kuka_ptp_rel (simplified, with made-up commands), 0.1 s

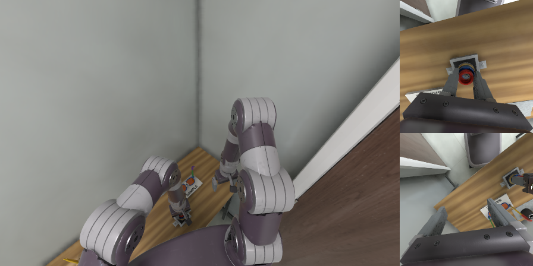R joints 15 21 26 124 0 8 -15, 322 -260 234, 0 0 -100, 0 100 0, 94. L joints -40 52 37 88 0 2 45, 316 -26 63, 0 0 -100, -8 100 0, 35. Torso joints 887. Base. Camera 20 -29 947, 68 -23 -70, -33 -95 0

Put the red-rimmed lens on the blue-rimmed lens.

L: PTP_REL {A1 0.03, A2 0.18, A3 0.05, A4 -0.17, A5 -0.11, A6 -0.06, A7 0.08}
L: GRIP(29.0)
